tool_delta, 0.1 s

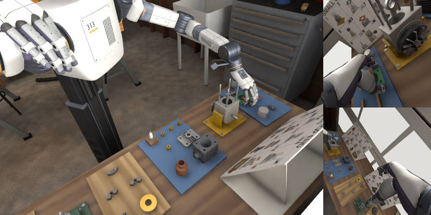R -240 174 362, 0 100 0, 91 0 -41, 96, tips 15 -12 123, 21 106 124, 4 106 125, -13 107 122, -28 104 102. L 289 641 733, 1 100 -1, -52 2 85, 69, tips 17 -9 125, 21 -80 125, 4 -105 126, -13 -107 122, -28 -104 102. Base. Camera 668, -7 67 74, 99 10 0

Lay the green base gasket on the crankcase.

R500500500 L503500500500500500498t500499500i500501500m500500500r500500500l500500500 B500500500
